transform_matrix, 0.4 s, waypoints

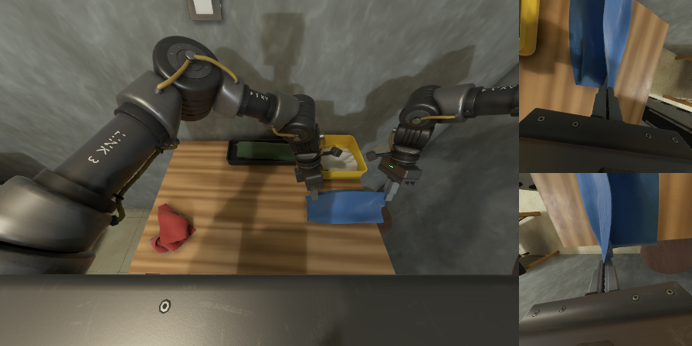R 392 -418 86, -47 1 -88, 88 -1 -47, 2. L 393 -180 88, -33 -29 -90, -94 2 34, 2. Base. Head 0 55. Camera 122 0 603, 57 0 -82, 0 -100 0
right matrix: 0.012 0.883 -0.469 0.392 1.000 -0.007 0.012 -0.418 0.007 -0.469 -0.883 0.086; gripper: 0.002
left matrix: 0.083 -0.940 -0.332 0.393 -0.957 0.018 -0.290 -0.180 0.279 0.342 -0.898 0.088; gripper: 0.002
base: 0.000 0.000 0.000
head: 0.001 0.961

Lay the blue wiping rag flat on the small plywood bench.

right matrix: 0.012 0.881 -0.472 0.413 1.000 -0.007 0.012 -0.419 0.007 -0.472 -0.881 0.059
left matrix: 0.084 -0.941 -0.329 0.414 -0.957 0.017 -0.291 -0.180 0.279 0.339 -0.898 0.062; gripper: 0.000
